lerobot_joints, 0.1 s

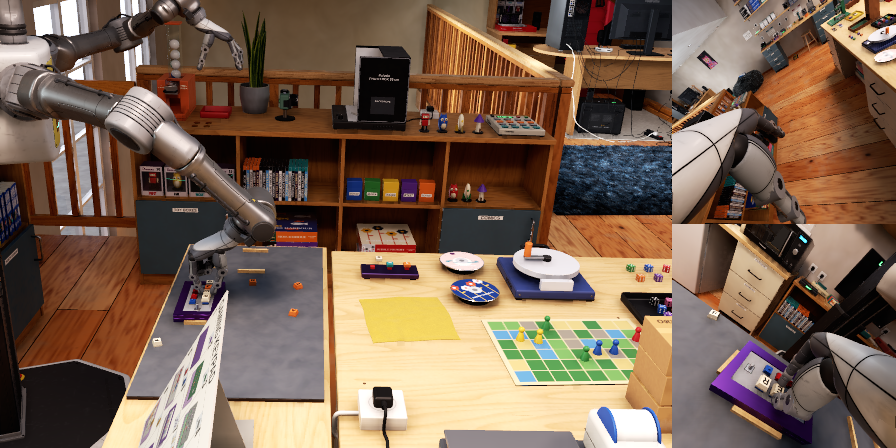R joints 67 78 -111 76 -54 81 15, 415 -503 52, -5 2 -100, -94 35 5, 4, tips 16 35 134, 17 62 135, 7 48 68, -11 46 60. L joints 74 65 -44 124 69 -97 70, 618 213 439, 0 0 -100, -100 0 0, 104, tips 9 10 133, 25 -112 135, 6 -113 135, -11 -113 131. Torso joints 768. Base. Camera 142 -1939 804, 35 86 -37, 93 -37 4
{"right_j1.pos": 66.6, "right_j2.pos": 78.1, "right_j3.pos": -111.5, "right_j4.pos": 76.2, "right_j5.pos": -54.3, "right_j6.pos": 81.5, "right_j7.pos": 14.8, "right_grip.pos": 3, "right_thumb_x.pos": 16.0, "right_thumb_y.pos": 35.3, "right_thumb_z.pos": 134.2, "right_index_x.pos": 17.5, "right_index_y.pos": 61.8, "right_index_z.pos": 135.3, "right_middle_x.pos": 7.2, "right_middle_y.pos": 48.3, "right_middle_z.pos": 68.0, "right_ring_x.pos": -10.9, "right_ring_y.pos": 46.4, "right_ring_z.pos": 59.9, "left_j1.pos": 74.4, "left_j2.pos": 65.0, "left_j3.pos": -43.8, "left_j4.pos": 124.5, "left_j5.pos": 69.4, "left_j6.pos": -96.7, "left_j7.pos": 69.9, "left_grip.pos": 100, "left_thumb_x.pos": 8.8, "left_thumb_y.pos": 10.0, "left_thumb_z.pos": 133.1, "left_index_x.pos": 24.9, "left_index_y.pos": -112.4, "left_index_z.pos": 134.9, "left_middle_x.pos": 6.5, "left_middle_y.pos": -112.6, "left_middle_z.pos": 135.3, "left_ring_x.pos": -11.3, "left_ring_y.pos": -113.2, "left_ring_z.pos": 131.3, "t1.pos": 768.3, "forward.pos": 0.0, "left.pos": 0.0, "turn_left.pos": 0.0}

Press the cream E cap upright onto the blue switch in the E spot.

{"right_j1.pos": 66.8, "right_j2.pos": 78.1, "right_j3.pos": -111.5, "right_j4.pos": 76.2, "right_j5.pos": -54.3, "right_j6.pos": 81.6, "right_j7.pos": 14.8, "right_grip.pos": 0, "right_thumb_x.pos": 16.0, "right_thumb_y.pos": 36.3, "right_thumb_z.pos": 134.2, "right_index_x.pos": 17.5, "right_index_y.pos": 62.8, "right_index_z.pos": 135.3, "right_middle_x.pos": 7.2, "right_middle_y.pos": 48.3, "right_middle_z.pos": 67.8, "right_ring_x.pos": -10.8, "right_ring_y.pos": 45.5, "right_ring_z.pos": 60.4, "left_j1.pos": 74.3, "left_j2.pos": 65.0, "left_j3.pos": -43.8, "left_j4.pos": 124.5, "left_j5.pos": 69.4, "left_j6.pos": -96.7, "left_j7.pos": 69.9, "left_grip.pos": 100, "left_thumb_x.pos": 8.8, "left_thumb_y.pos": 10.0, "left_thumb_z.pos": 133.1, "left_index_x.pos": 24.9, "left_index_y.pos": -112.4, "left_index_z.pos": 134.9, "left_middle_x.pos": 6.5, "left_middle_y.pos": -112.6, "left_middle_z.pos": 135.3, "left_ring_x.pos": -11.3, "left_ring_y.pos": -113.2, "left_ring_z.pos": 131.3, "t1.pos": 768.6, "forward.pos": 0.0, "left.pos": 0.1, "turn_left.pos": 0.0}
